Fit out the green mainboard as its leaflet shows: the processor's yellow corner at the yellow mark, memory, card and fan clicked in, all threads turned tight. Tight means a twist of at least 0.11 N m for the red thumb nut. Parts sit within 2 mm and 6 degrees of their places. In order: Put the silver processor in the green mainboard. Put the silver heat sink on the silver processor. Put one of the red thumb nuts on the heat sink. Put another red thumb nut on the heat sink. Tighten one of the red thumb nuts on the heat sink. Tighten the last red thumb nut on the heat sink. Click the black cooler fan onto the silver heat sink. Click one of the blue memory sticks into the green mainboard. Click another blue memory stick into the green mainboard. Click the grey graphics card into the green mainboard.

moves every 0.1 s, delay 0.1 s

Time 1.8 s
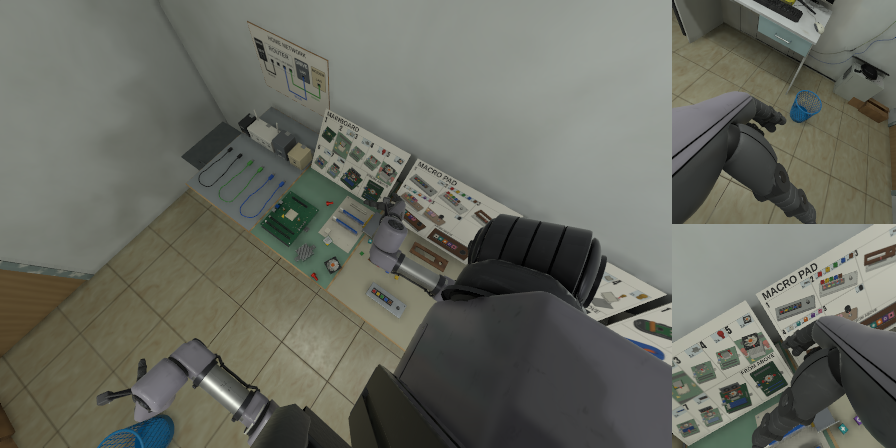C569 R536677337459560569591528529096t515488623i526605624m505606625r484606622l460602603e590642241 L366677202430565531503459591096t515512623i526395624m505394625r484394622l460398603e472651176

hold
Rm500498500
Rm500481499r501490501l500498501
Rm500456485r504458494l505476507
Rm500445462r505437467l511447495
Ri500499500m500459456r503450447l512440467
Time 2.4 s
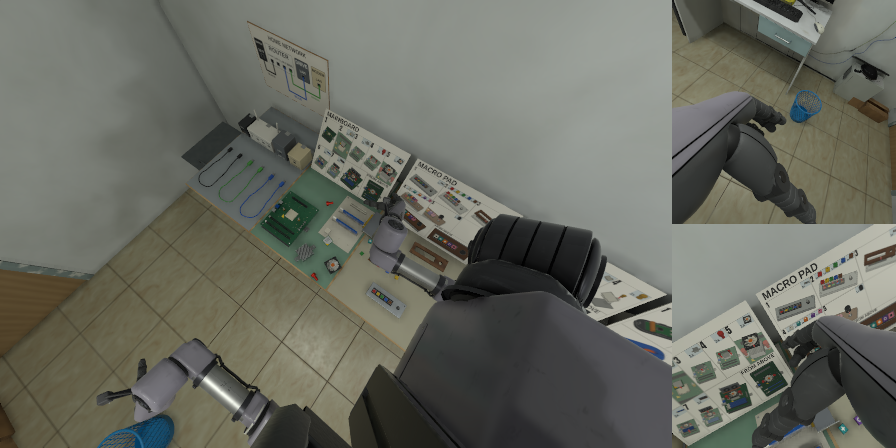C569 R536677337459560569591528529086t515488623i526605624m505572617r487576620l464587609e590642241 L366677202430565531503459591096t515512623i526395624m505394625r484394622l460398603e472651176

Rm500483469r501479458l507462454
Rr500496480l501490466
Ri500501500m500499494r500499493l499502485
Rm500500496r500500495l500501494
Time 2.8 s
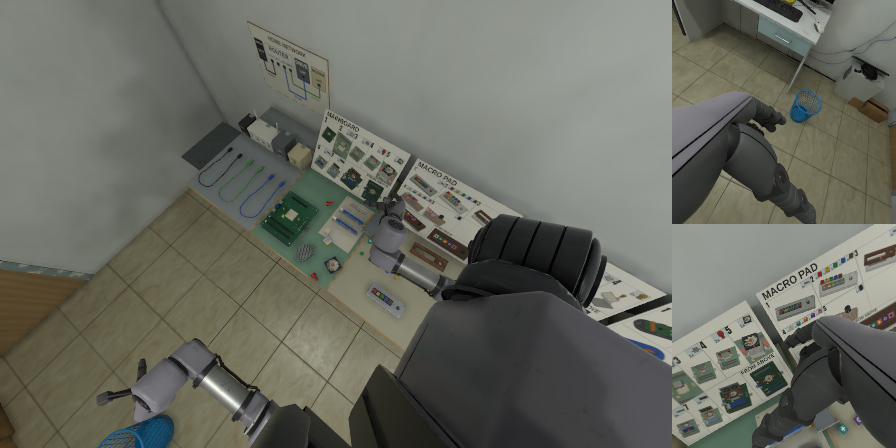C569 R536677337459560569591528529071t515488623i526604625m505544578r489540571l473537564e590642241 L366677202430565531503459591096t515512623i526395624m505394625r484394622l460398603e472651176

R499501500500496497500r500501496
R498502499501490493500
R496503498501484489500l500500499
R495505497501479485500
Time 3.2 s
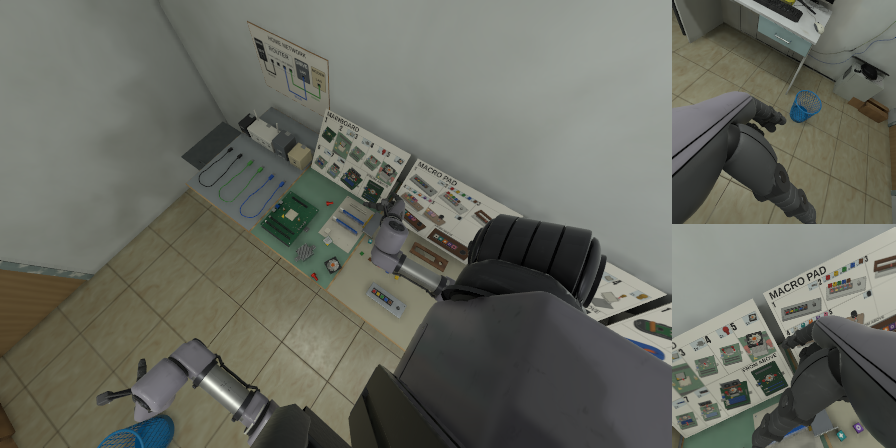C569 R536678336457563565590522539072t515488623i526605625m505544575r489540566l473537560e591641240 L366677202430565531503459591096t515512623i526395624m505394625r484394622l460398603e472651176

R494505497502476483500
R494505497502474482500
R493505497501474482500
R493505497501474482500
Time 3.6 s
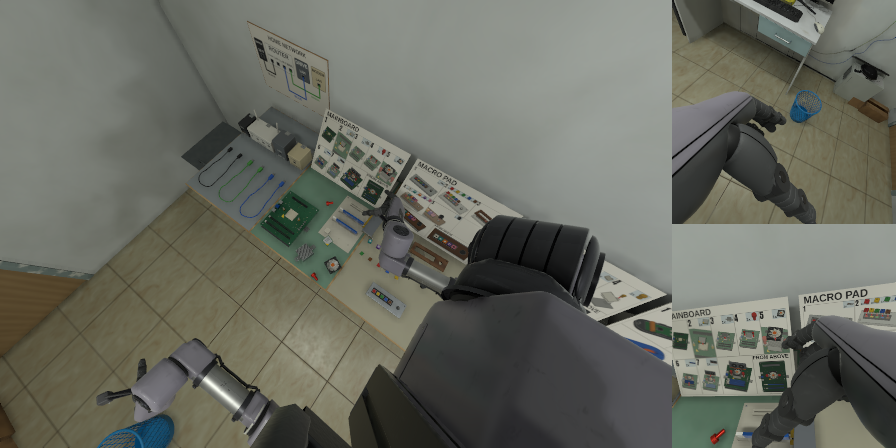C569 R533680334454574550573499569072t515488623i526605625m505544575r489540566l473537560e597638240 L366677202430565531503459591096t515512623i526395624m505394625r484394622l460398603e472651176

R493505497502474483500
R493505497502473482500
R494504497503473483500
R494503498504474483500
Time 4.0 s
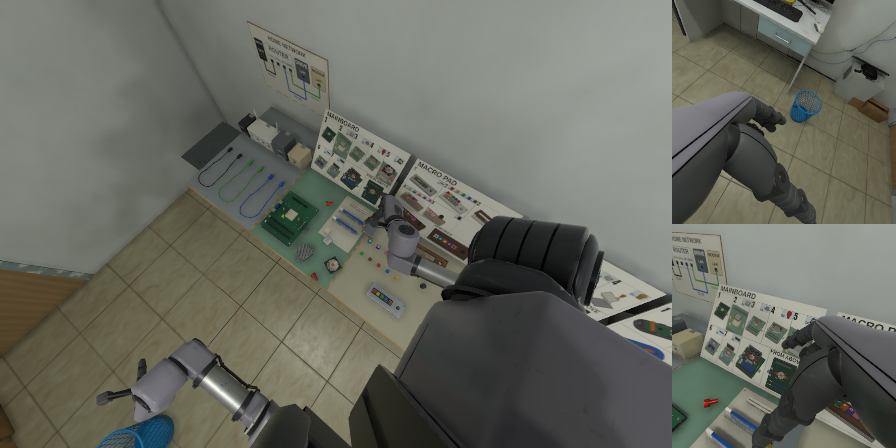C569 R529683332460585533533480592072t515488623i526605625m505544575r489540566l473537560e604634245 L366677202430565531503459591096t515512623i526395624m505394625r484394622l460398603e472651176

R495503498504474483500
R494503498504473484500
R495502498505472484500
R496502499506473484500
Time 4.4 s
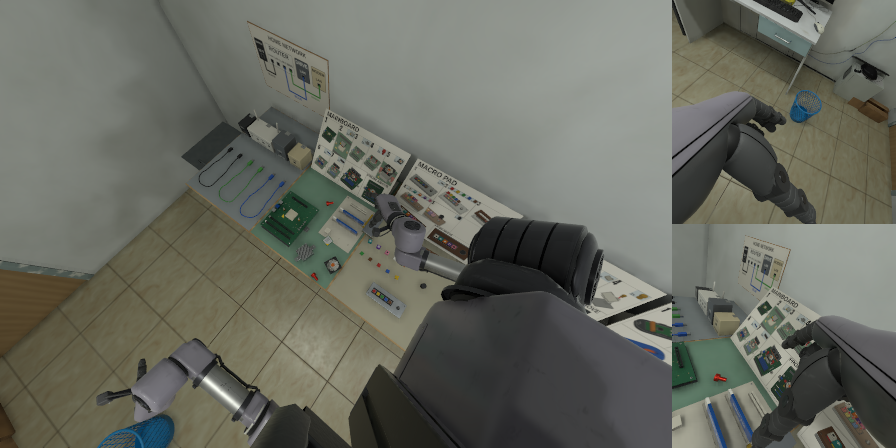C569 R528685331470592525494472596072t515488623i526605625m505544575r489540566l473537560e609631249 L366677202430565531503459591096t515512623i526395624m505394625r484394622l460398603e472651176

R496501499506474485500
R496501499506473486500
R497501499507472486500
R498500500507473486500
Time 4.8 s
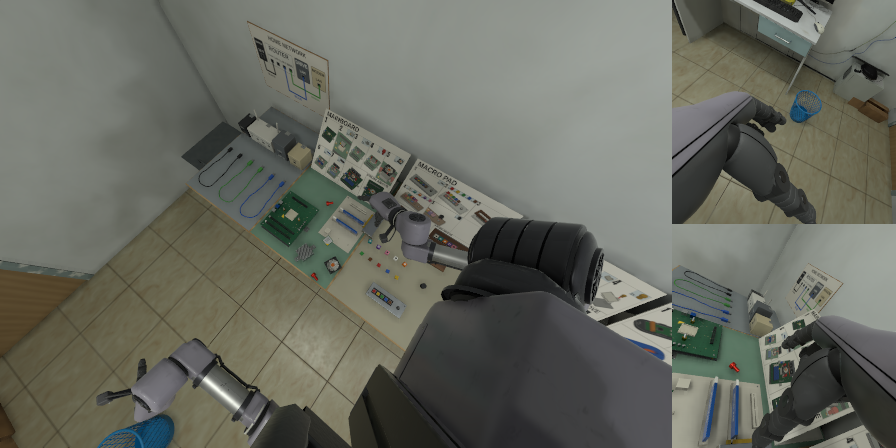C569 R527685331481595524451470582072t515488623i526605625m505544575r489540566l473537560e614626258 L366677202430565531503459591096t515512623i526395624m505394625r484394622l460398603e472651176

R498500500507473487500
R499500499507473487500
R499500499507472487500
R498500499507472487500
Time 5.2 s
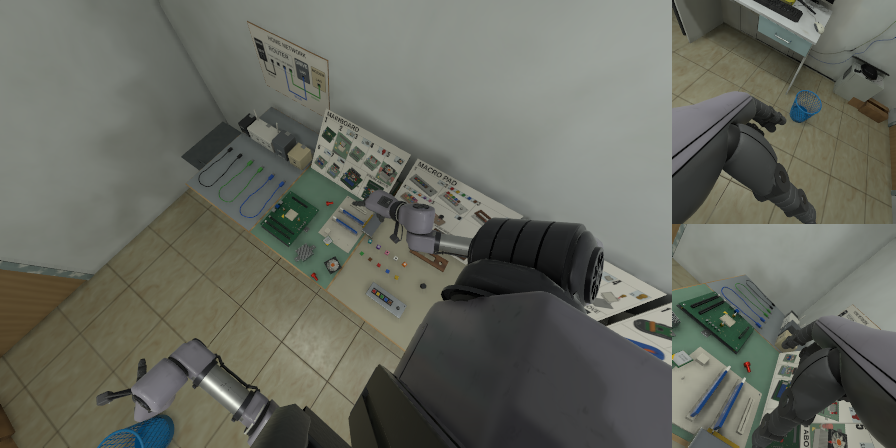C569 R526686331490596528418476551072t515488623i526605625m505544575r489540566l473537560e619621268 L366677202430565531503459591096t515512623i526395624m505394625r484394622l460398603e472651176

R498500500508472487500
R499500499507475488500
R500500499506479490500
R500500500504486493500
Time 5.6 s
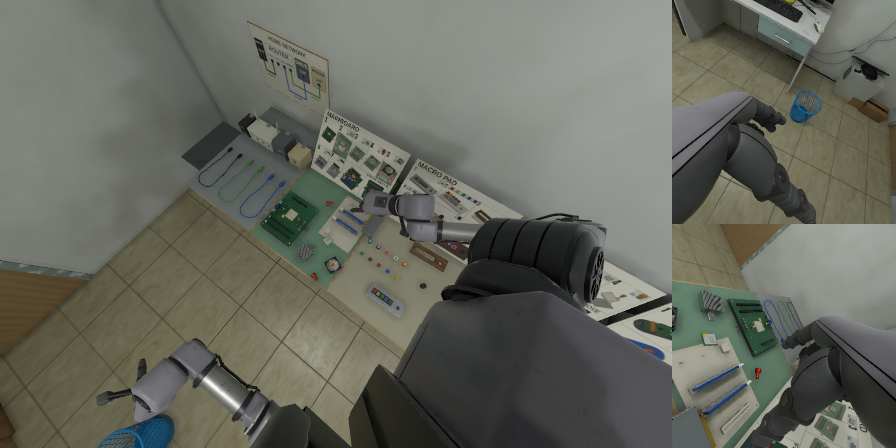C569 R526685331495593536401491510072t515488623i526605625m505544575r489540566l473537560e621614280 L366677202430565531503459591096t515512623i526395624m505394625r484394622l460398603e472651176

R500500500502492496500
R499500500500497498500
hold
R500500500
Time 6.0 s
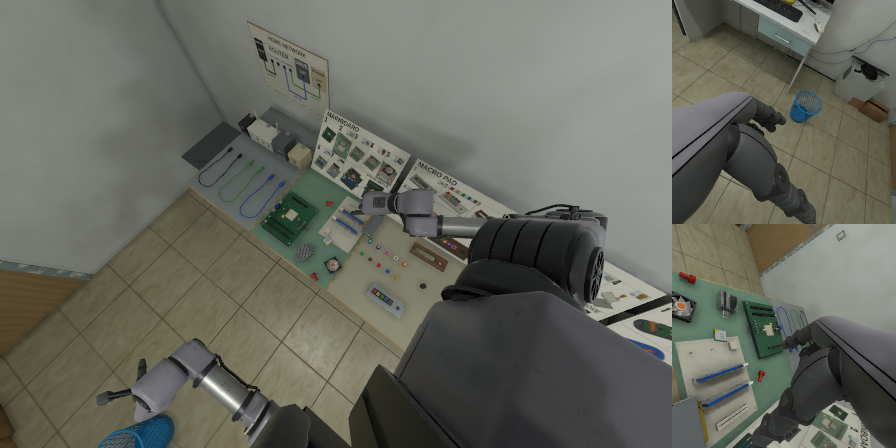C569 R526685331496593537400495503072t515488623i526605625m505544575r489540566l473537560e621613283 L366677202430565531503459591096t515512623i526395624m505394625r484394622l460398603e472651176

hold
hold
B503503500
B511512500
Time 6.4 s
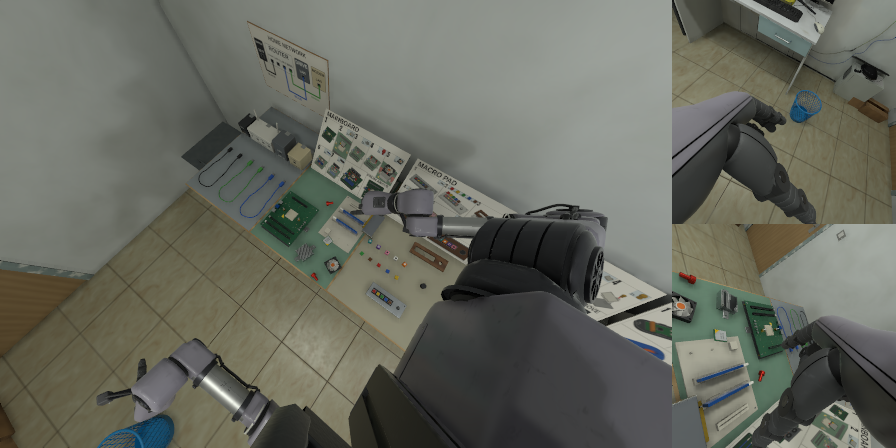C569 R526685331497593537400495503072t515488623i526605625m505544575r489540566l473537560e621613283 L366677202430565531503459591096t515512623i526395624m505394625r484394622l460398603e472651176

B521524500
B529534500
B535540500
B538542500
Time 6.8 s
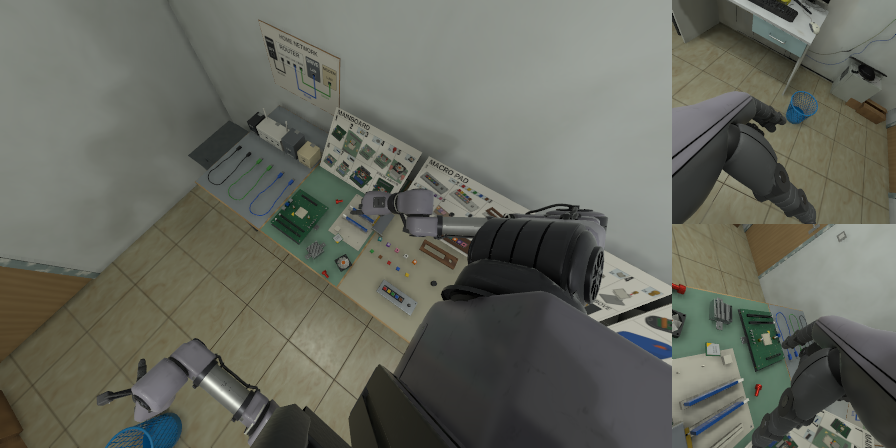C569 R527685334496593537400495501072t515488623i526605625m505544575r489540566l473537560e625612289 L369677203430564530502459591096t515512623i526395624m505394625r484394622l460398603e479651179

B537542500
B533537500
B524528500
B516518500
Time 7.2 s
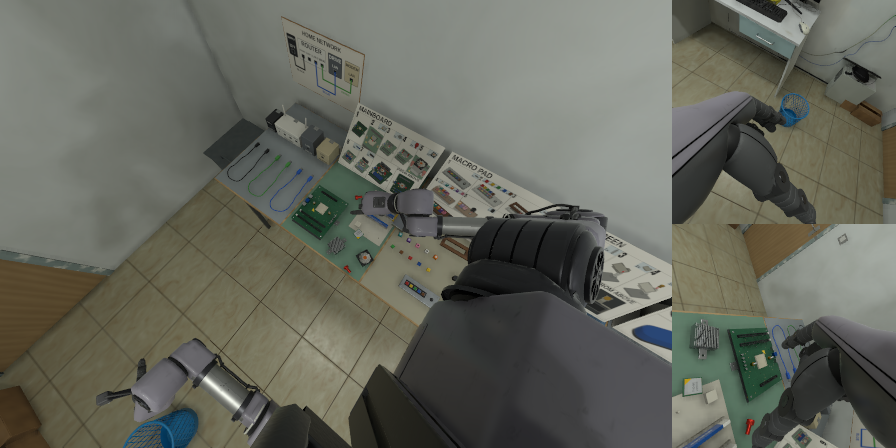C569 R527689336496593537400495502072t515488623i526605625m505544575r489540566l473537560e625617290 L369681206430565531503460591096t515512623i526395624m505394625r484394622l460398603e477655181

hold
hold
hold
hold
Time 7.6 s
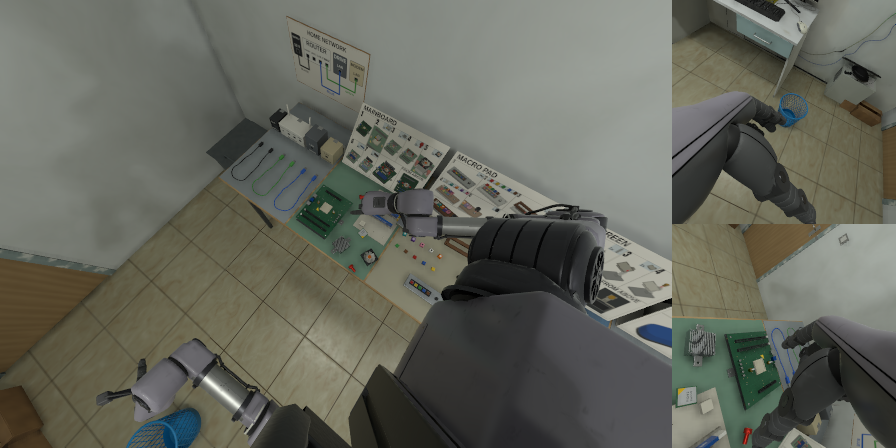C568 R526685338496593537400495500072t515488623i526605625m505544575r489540566l473537560e622612293 L370677205429565529500459591096t515512623i526395624m505394625r484394622l460398603e476651182

hold
hold
hold
R500503500 L500502500
R500508500e500508500 L500508500e500508500
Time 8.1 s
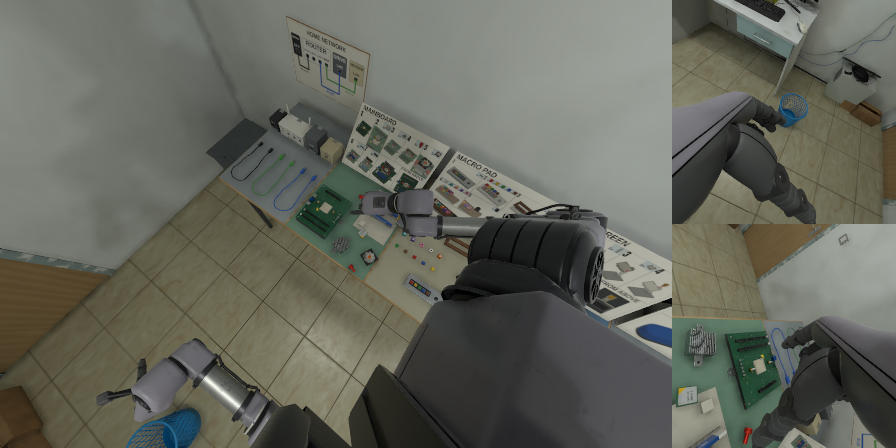C568 R526685338495593537400495500072t515488623i526605625m505544575r489540566l473537560e622612293 L370677205429565529501459591096t515512623i526395624m505394625r484394622l460398603e477651182

R500516500e501515502 L500516500e500517500
R500522500e500523500 L500523500e500522500
R500526500e497528493 L500526500e501521500
R499525500e498526494 L500524499e501520499
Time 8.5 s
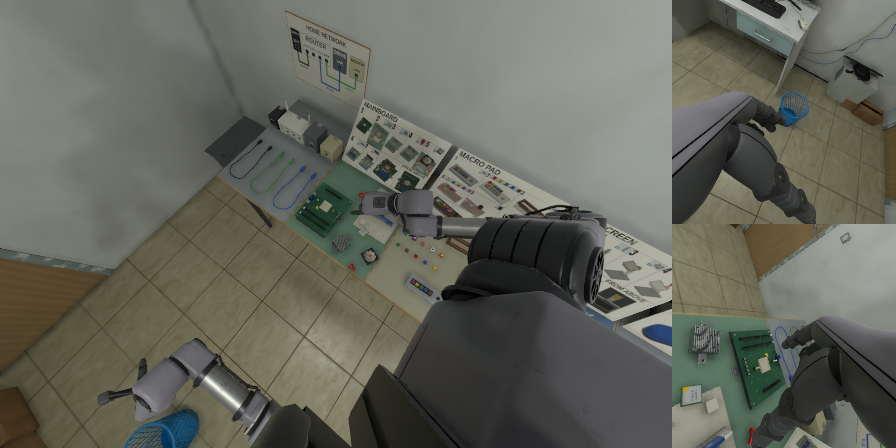C569 R530687334496593537400495502072t515488623i526605625m505544575r489540566l473537560e625615287 L372679203430565530502459591096t515512623i526395624m505394625r484394622l460398603e478652178

R500521500e499522499 L500521500e500521500
R500518500e501518502 L500519501e500520500
R500521500e500520500 L500521500e500521500
R500522500e500522499 L500521499e500521500
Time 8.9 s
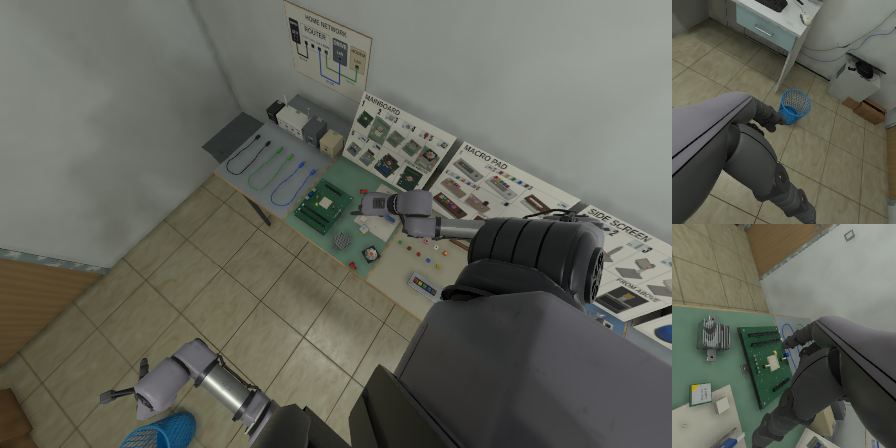C568 R531689336496593537400495502072t515488623i526605625m505544575r489540566l473537560e626617287 L373681205430564530502459591096t515512623i526395624m505394625r484394622l460398603e479653180

R500521500e500520501 L500520500e500521500
R500520500e501520501 L500520500e500521500
R500518500e501518503 L500519500e500521500
R500514499e503512508 L500514500e499520501
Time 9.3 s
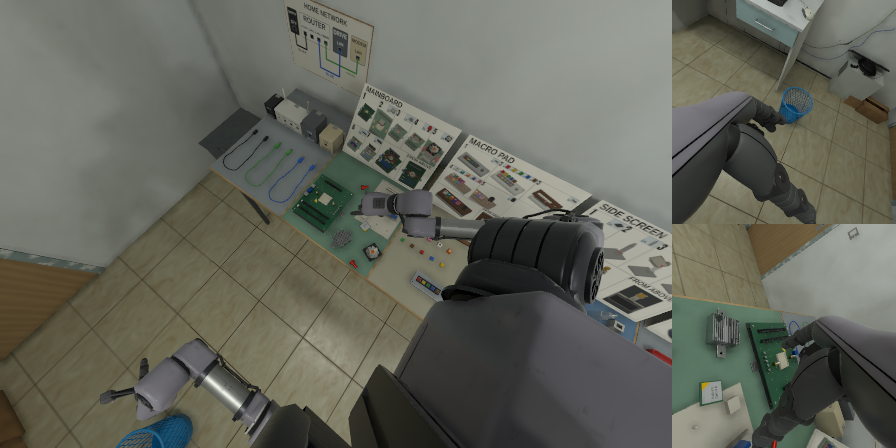C568 R530691337496593537400495502072t515488623i526605625m505544575r489540566l473537560e624620288 L371683206430565530502459591096t515512623i526395624m505394625r484394622l460398603e478656181

R500507500e502505507 L500507500e499512501
hold
hold
hold
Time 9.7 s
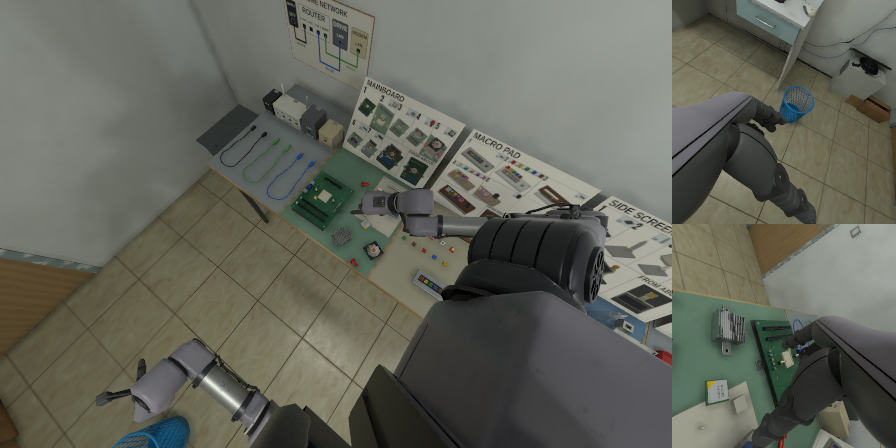C569 R528683333496593537400495502072t515488623i526605625m505544575r489540566l473537560e624611287 L370675202430565530502459591096t515512623i526395624m505394625r484394622l460398603e476650178

hold
R501506501498507501500t500501500i500499500
R502512501496514501500t500504501i500496501
R503517501495520501500t500507501i499493501
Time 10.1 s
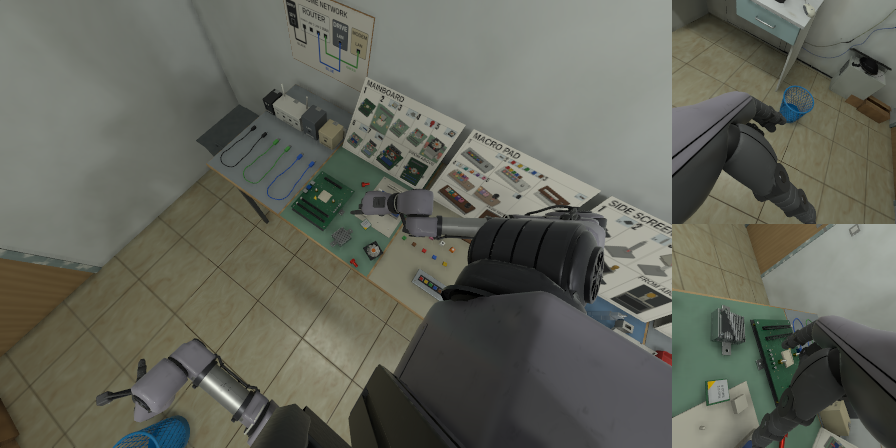C569 R528685333497593536400495506071t515488623i526605625m505544575r489540566l473537560e623613285 L370676202430565530502459591096t515512623i526395624m505394625r484394622l460398603e476650178

R504521502494526502500t500509501i499491501
R504523503493528502500t500511500i499490500
R505524502493528502500t500511497i499490496
R505523503493527502500t500511492i499490492 L500500501
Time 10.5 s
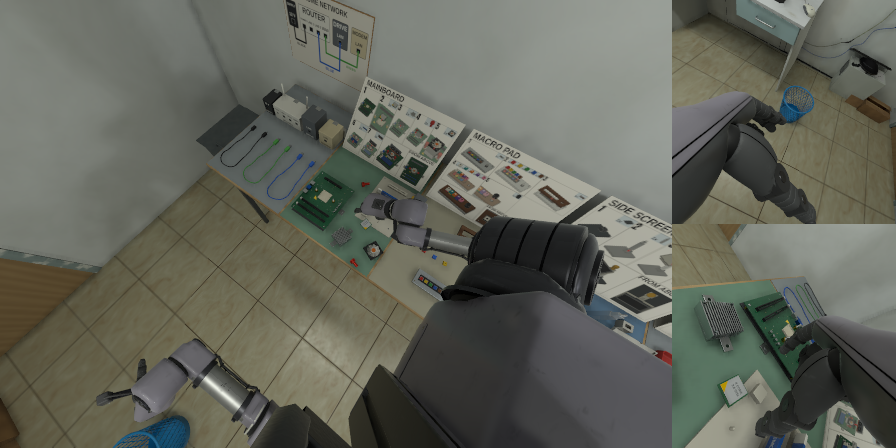C569 R530694334507597524411495545052t515501624i525592626m505544575r489540566l473537560e613629267 L370675202430565530502459591096t515512623i526395624m505394625r484394622l460398603e476650178

R504520502494524502500t500510488i499490488
R503515502496519501500t500509488i500493491
R502510501497512500500t500510499i499491498m500500498r500500499l500500499
R501505501499506500500t500500499i500500499m500500499r500499500l500501500
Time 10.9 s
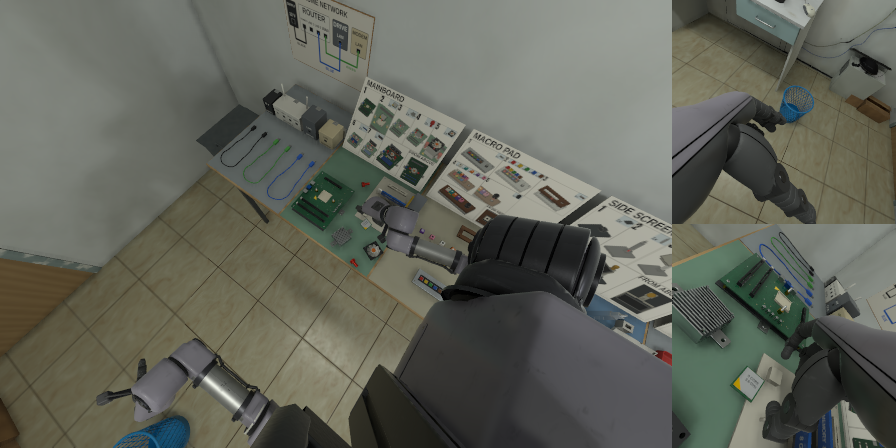C569 R532702334510599514430497572032t515514611i524579614m505544575r489540566l473537560e606635262 L370675202430565530502459591096t515512623i526395624m505394625r484394622l460398603e476650178

R501501501t500500497i500499496r500500501l500500501
R500500500500500500500t501510496i500490496m500500499r500500499l500500499
R500500500t500498499i500501499m500500501r500501500l500499500
Rt500501499i500498498
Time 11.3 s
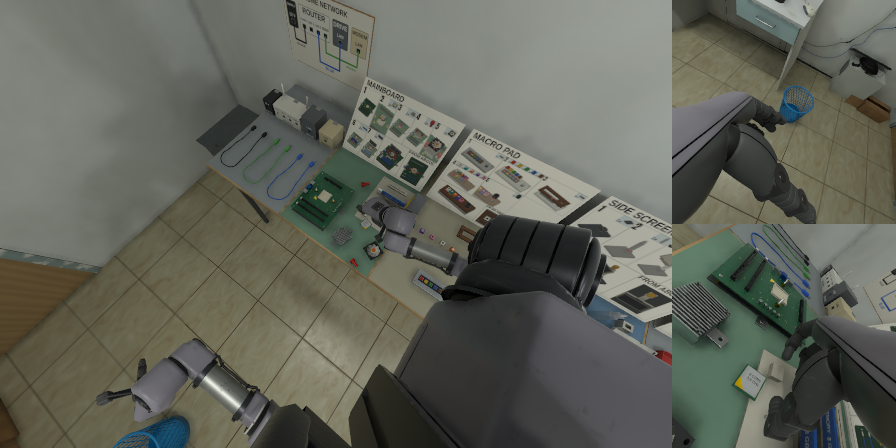C569 R533703334511599513433498574027t516518610i523575611m505544573r489540566l473538560e605635262 L370675202430565530502459591096t515512623i526395624m505394625r484394622l460398603e476650178

Rt500495498i501505498r500500501l500500501
R500502499t500498498i500502499
R495511496
R491520492501500501500
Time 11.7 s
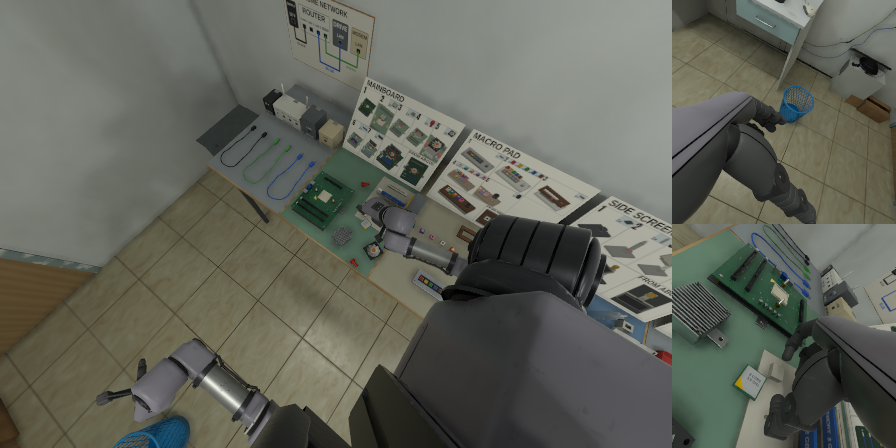C569 R532704334511599513432498574029t516516608i524576610m505544574r489540566l473537560e604636260 L370675202430565530502459591096t515512623i526395624m505394625r484394622l460398603e476650178

R492523493
R497521497
R500518502
R501516502
